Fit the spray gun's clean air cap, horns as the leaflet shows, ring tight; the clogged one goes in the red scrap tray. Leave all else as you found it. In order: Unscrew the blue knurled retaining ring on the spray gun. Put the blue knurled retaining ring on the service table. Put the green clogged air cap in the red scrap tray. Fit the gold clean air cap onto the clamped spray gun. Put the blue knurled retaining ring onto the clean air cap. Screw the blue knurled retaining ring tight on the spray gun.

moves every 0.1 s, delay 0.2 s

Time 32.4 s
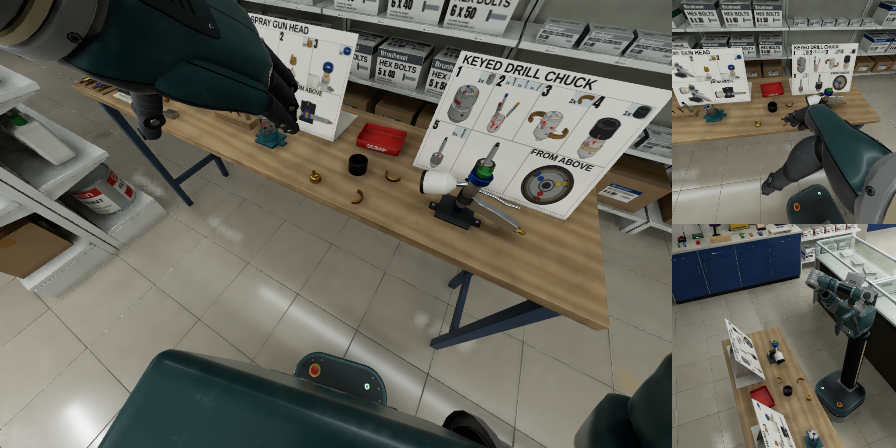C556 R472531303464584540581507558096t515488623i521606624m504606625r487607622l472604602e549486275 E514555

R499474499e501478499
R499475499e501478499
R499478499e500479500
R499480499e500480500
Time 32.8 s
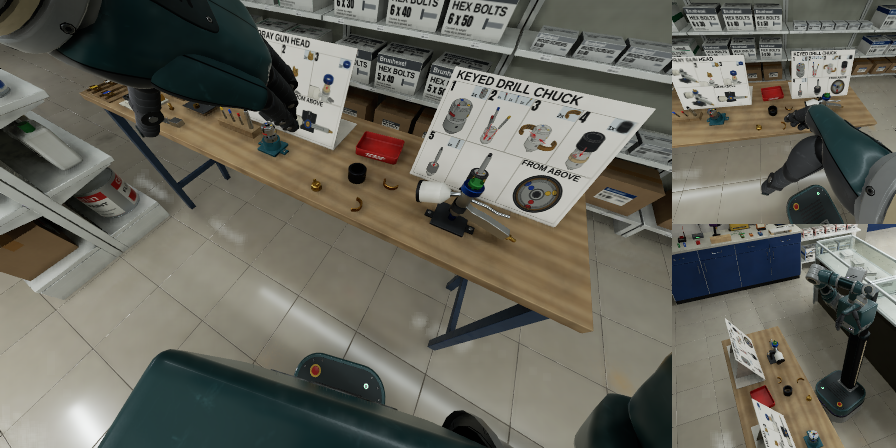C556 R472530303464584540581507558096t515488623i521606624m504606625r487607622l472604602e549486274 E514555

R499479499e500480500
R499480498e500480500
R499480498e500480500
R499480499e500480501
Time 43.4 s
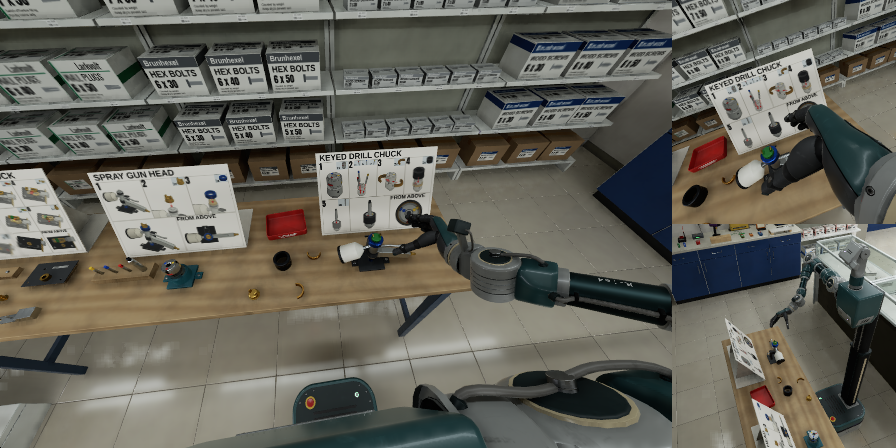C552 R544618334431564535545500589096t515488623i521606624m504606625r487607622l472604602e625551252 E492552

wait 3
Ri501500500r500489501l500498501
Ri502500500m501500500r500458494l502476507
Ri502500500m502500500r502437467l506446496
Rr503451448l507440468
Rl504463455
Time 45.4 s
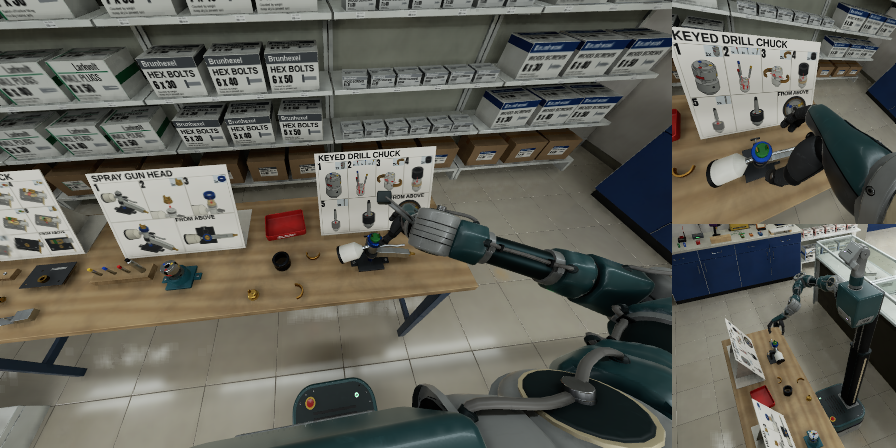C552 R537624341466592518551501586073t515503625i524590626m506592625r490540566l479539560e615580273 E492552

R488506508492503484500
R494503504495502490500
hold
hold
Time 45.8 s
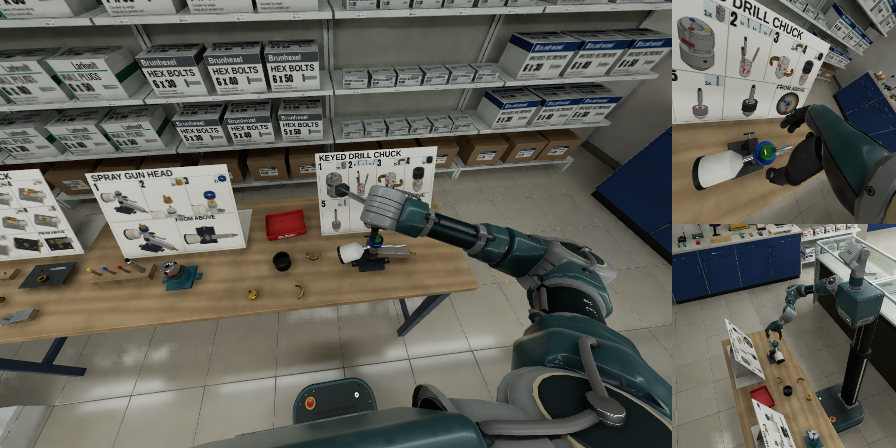C553 R531628345498600501555501584070t515505624i524590626m506590625r490540566l479539560e597590292 E492552

R499500499
hold
hold
R499501499t500502500m500499500
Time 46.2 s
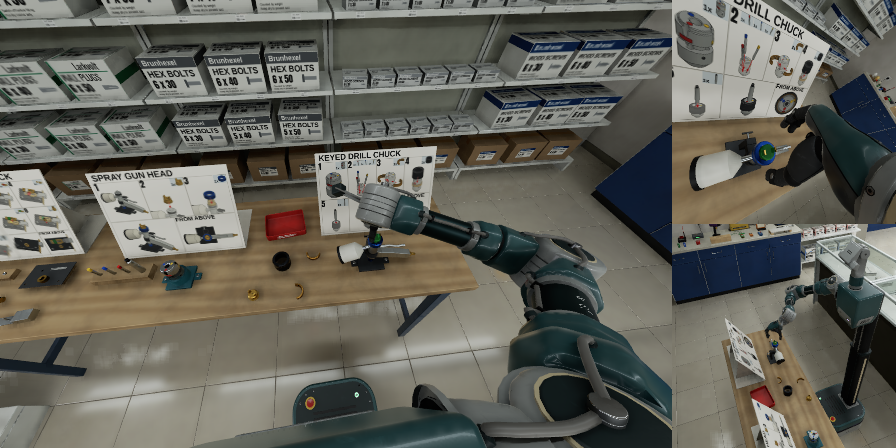C552 R531628346500600500555500584071t515504624i524590626m506590625r490540566l479539560e595591295 E492552

R499509498t500507500i500496500m500495500
R498519498
R497525498t500505500i500496500m500495500
R496525498i500496500m500496500
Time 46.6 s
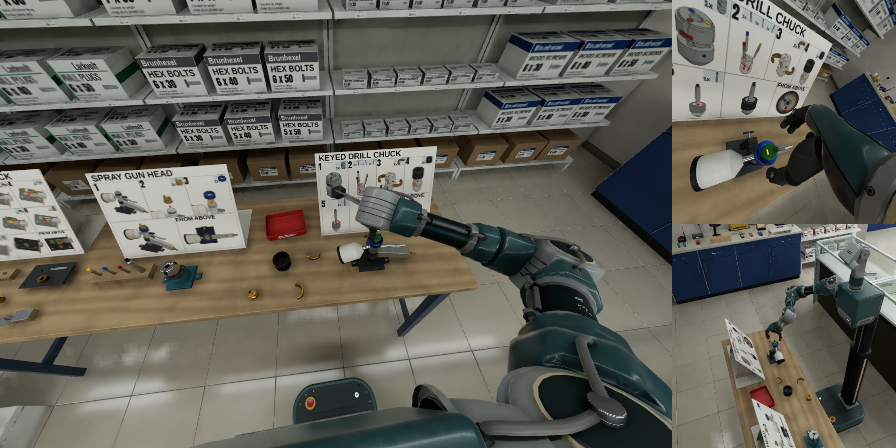C552 R531631346500600500555500583064t515508624i524588626m506587625r490540566l479539560e595592294 E492552

R497519498t500504500i500499500m500498500
R498513498t501517499i500493500m500493499r500501498l500500498
R499506499t500503500i500499500m500498500r499500500l500500499
R499502499t499495500m500501500l500500501
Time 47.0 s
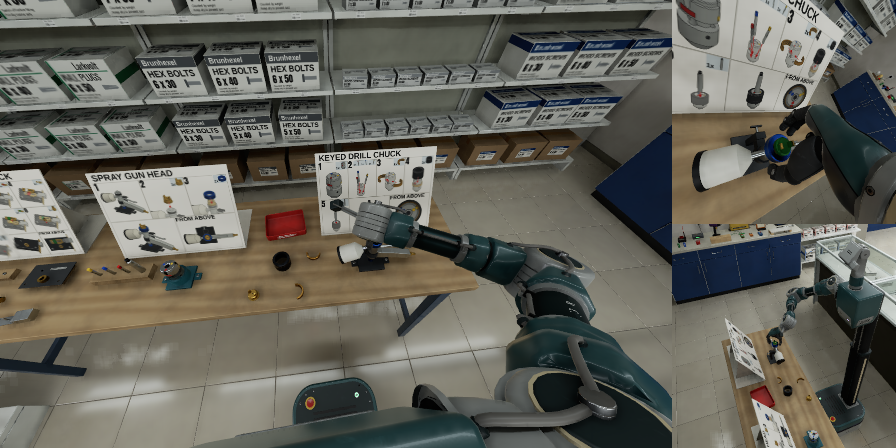C552 R530641346500600500555500583055t515513624i524584626m506582625r490540566l479539560e594596292 E492552

Rt499491501i500502500r500500501l500500501
Rt500495500
Rt500503500i500498500m500497501
Rt500511500i500492500m500491501
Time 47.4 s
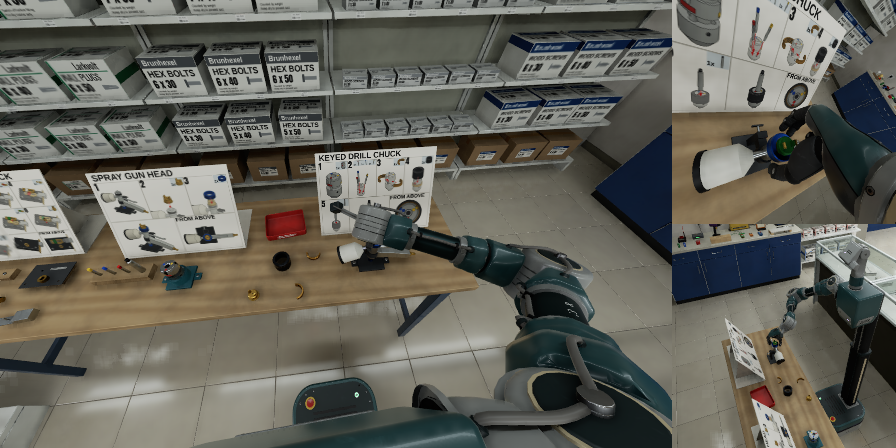C552 R530642346500600500555500583056t515511625i524583626m506582625r490540566l478539560e593596292 E492552

R499499499500499499500t500512500i500489500m500488500
R499499499500498499500t500503500i500495500m500499500
Rt501511498i500496499m500495498r500500499l501500499
R499499499500499500500t502528492i499490497m500487495r500500497l501500497
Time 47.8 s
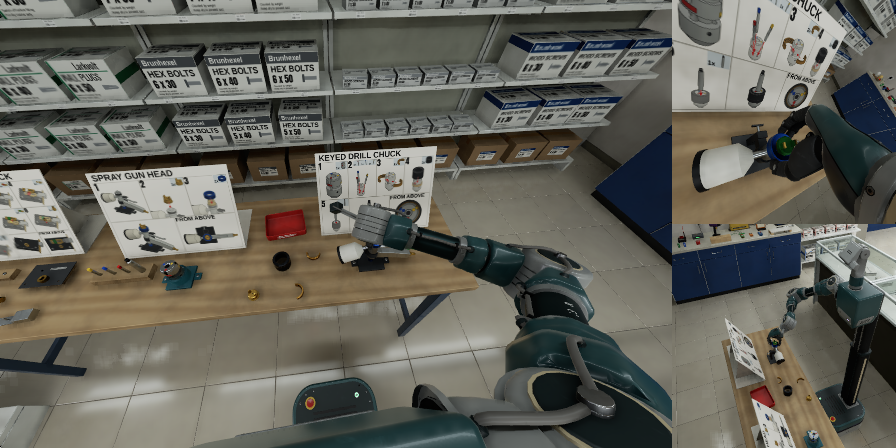C552 R530642346500600500554500584041t515518625i524575626m506574626r490540566l478539560e593596292 E492552

R499499499500498500500t504541484i498482495m500480492
Rt504540484i498482495r500500497l501500497
Rt504542483i498479494m500477492r500500497
R500499500500499500500r500500497l500500498
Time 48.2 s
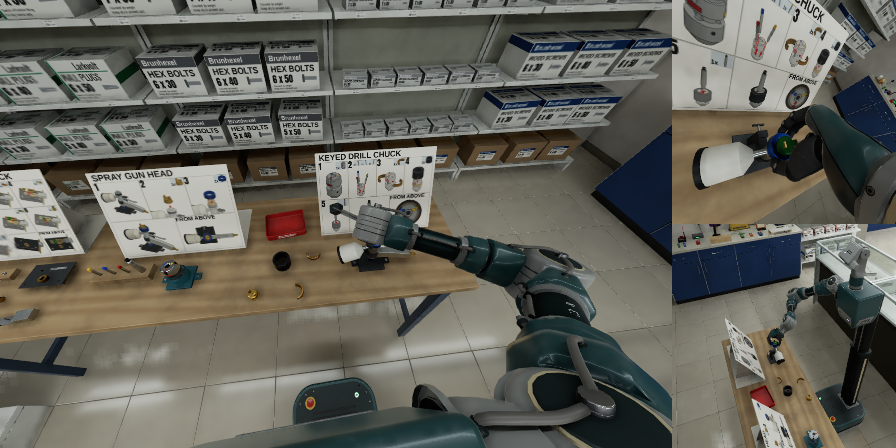C552 R530642346500600500552500585037t515521624i524574625m506574625r490540563l479539557e594596292 E492552

R499499500500497500500m499477492r500500497l500500498
R499499499501492500500t504541483i497480495m499478492r500500497l500500498
R499499499501486500500t503540484i497481495m499479492l500501498
R499499499500473501500t502538485i498482495m500481493r500501498l500501498e523481488
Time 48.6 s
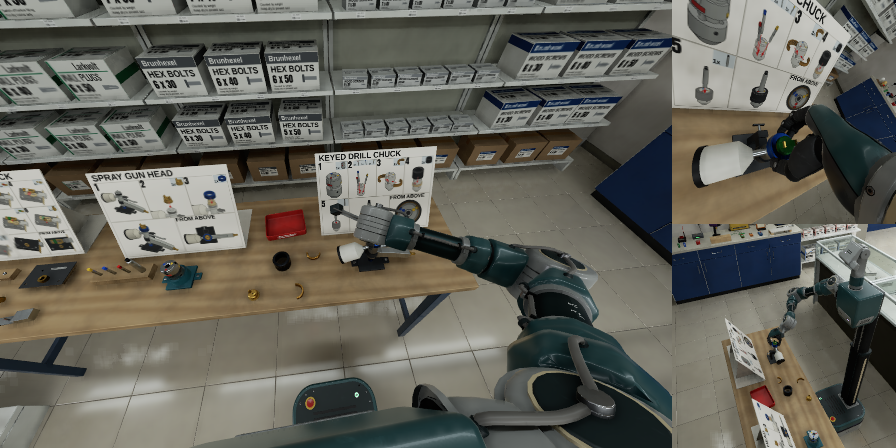C552 R530642346500600499549500587037t516521624i524573625m506573625r490540560l479539554e594596292 E492552

R498499500500460501500t499537486
R497499499500451501500t497536487i499482496m501483494l500501499
R497499499500447500500t495536487r499501499l500501499
R497499498501450501500e521466487
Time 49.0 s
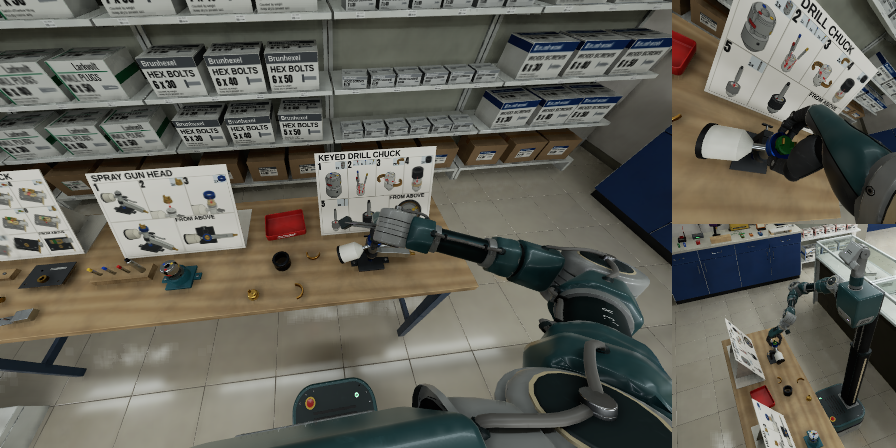C552 R530642346500600499515501599036t521521624i523574625m505572625r491541558l479540552e603589287 E492552

R498499498501456501500e514463497
R499500499500461501500t502534488i498485496r500501499e507467504
R499499499500465501500e503473506
R499499499500468501500t503533489i498486497m500483495r500502499
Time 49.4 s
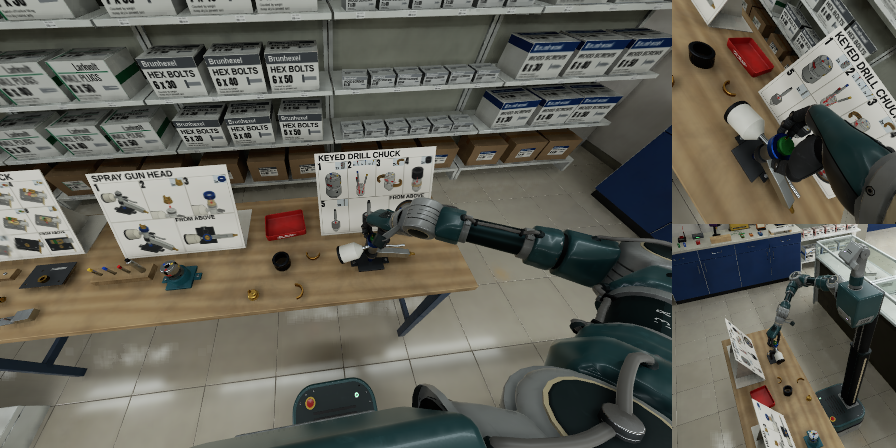C552 R530642346501600500439501579037t513521624i524572625m506574625r490542557l478541551e611575282 E492552

R499500500500468500500t503534489m500483494
R499500500500467500500
R499500500500465500500e490505513
R498500500500462500500
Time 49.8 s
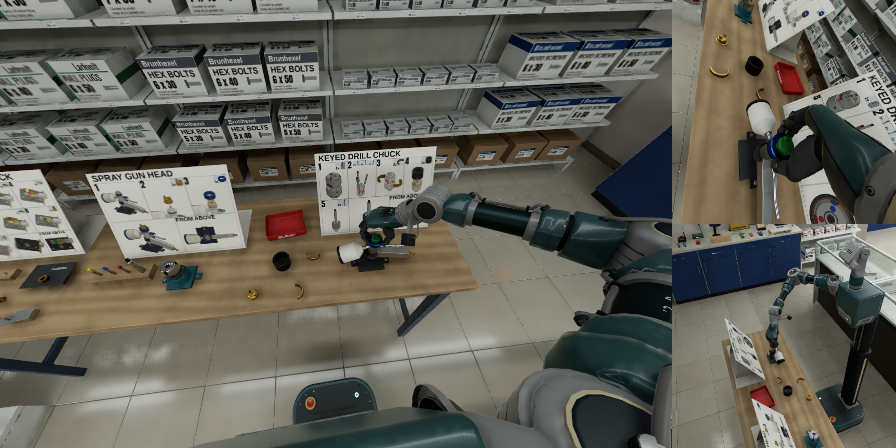C552 R530643346501600500409501540037t514521624i524573625m506573625r490543556l478541551e611568286 E492552

R498500499500456500500
R498500499499449500500t502535488i497484496m500482494e473509529
R498500499499445500500
R498500499499444500500t502537487i497483496
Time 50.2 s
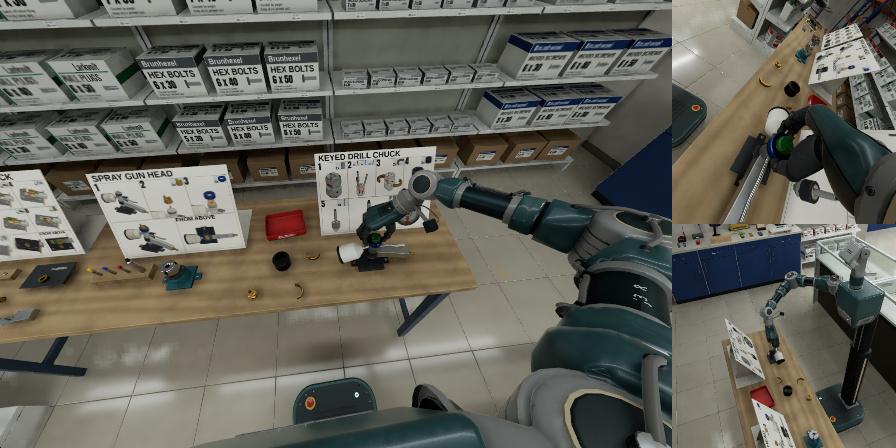C552 R530642346500600501402500481037t515521624i525573625m506573625r490543556l478541551e605571293 E492552

R498500499500444500500t502538485i498482495m500481493e460503532
R498500499500445499500t502539485
R498500498500448499500
R498500498499453499500e469498518
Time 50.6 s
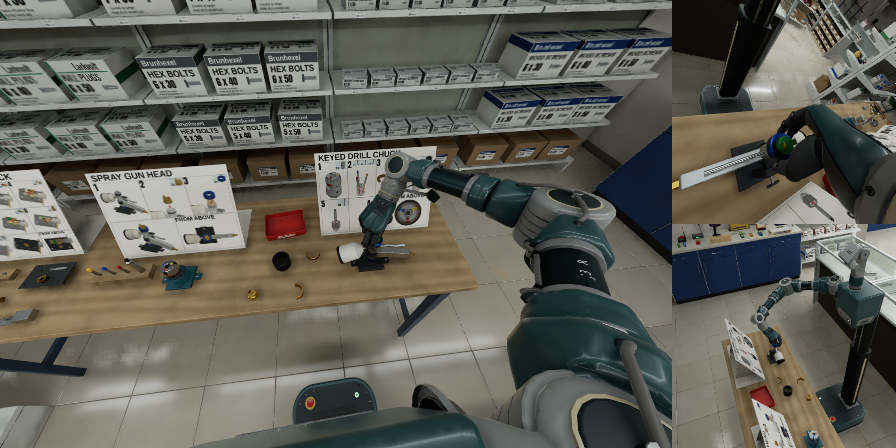C552 R530642346499600501440500420037t516521624i524573625m506573625r490543556l478541551e590573306 E492552

R498500498499462499500
R498500498500472499500
R498500498500483499500t501538486
hold
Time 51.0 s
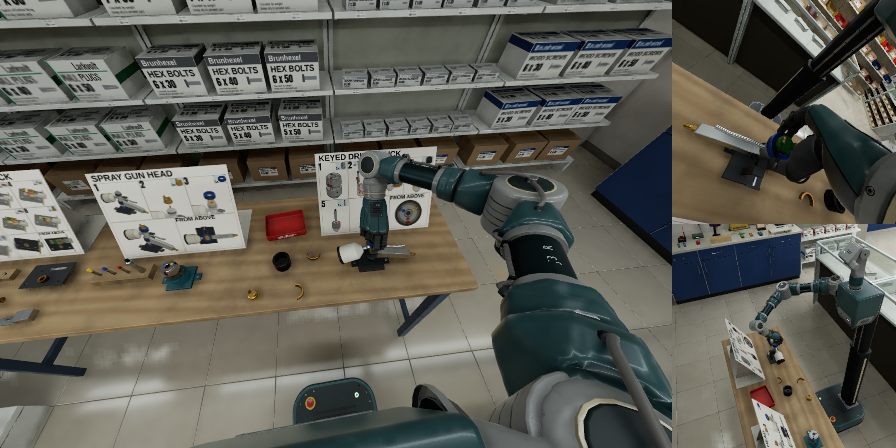C552 R530642346499600500504500400037t516521624i525573625m506574625r490543556l478541551e578572313 E492552

hold
Rt501532489i497485496m500483494
R498500498500501499500t500514497i499494499m500493498
Rt500499500i500501500m500500501
R499500498500502499500t500499500m500501500
